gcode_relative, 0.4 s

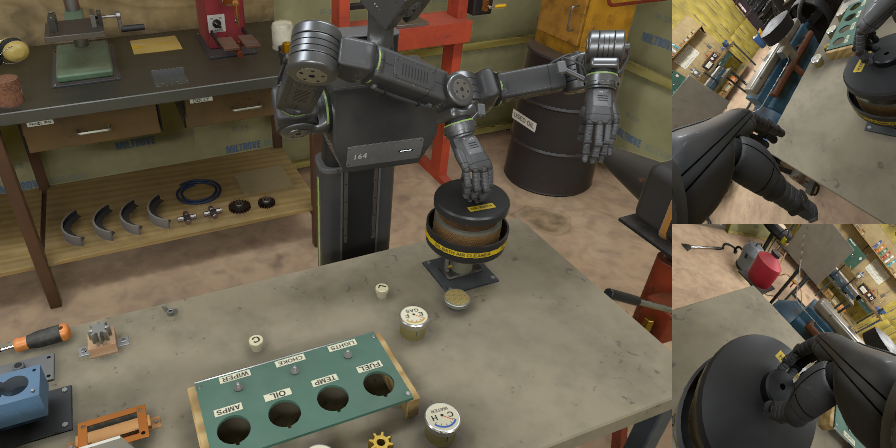R 403 94 216, 0 -1 -100, 98 20 0, 35, tips 12 16 104, 18 64 105, 3 64 106, -11 58 102, -23 59 92. L 415 328 291, 0 -1 -100, -90 43 0, 81, tips 13 7 104, 18 -86 105, 3 -86 105, -11 -86 102, -23 -84 88. Base. Camera 1315 -452 850, -79 22 -57, 27 96 0

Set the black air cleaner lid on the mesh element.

T1 G91 G1 X0.7 Y-0.7 Z-4.6 A-0.7 B-0.3 C0.0 S19.9
T2 G91 G1 X0.0 Y0.0 Z0.0 A0.0 B0.0 C0.0 S80.0
